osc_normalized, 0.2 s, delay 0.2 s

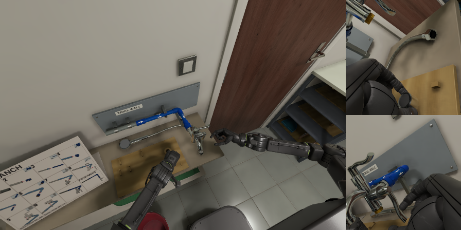R 479 -27 143, 1 97 -23, 98 4 19, 16, tips 12 20 104, 13 59 105, 5 37 62, -8 34 56, -18 33 50. L 496 176 44, 25 -3 -97, -58 79 -18, 11, tips 13 -24 105, 12 -57 105, 6 -38 54, -8 -35 49, -18 -34 44. Base. Camera 229 274 826, 55 -21 -81, -38 -93 -2

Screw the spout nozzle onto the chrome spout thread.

[0.000, 0.000, 0.000, 0.000, 0.000, 0.000, 0.62, 0.000, 0.000, 0.000, 0.000, 0.000, 0.000, 0.000, 0.000, 0.000, 0.000, 0.000, 0.000, 0.000, 0.000, 0.000, -0.062, 0.016, 0.035, 0.180, -0.273, -0.059, 1.00, 0.000, 0.000, 0.000, 0.000, 0.000, 0.000, 0.000, 0.000, 0.000, 0.000, 0.000, 0.000, 0.000, 0.000, 0.000, 0.000, 0.000, 0.000]
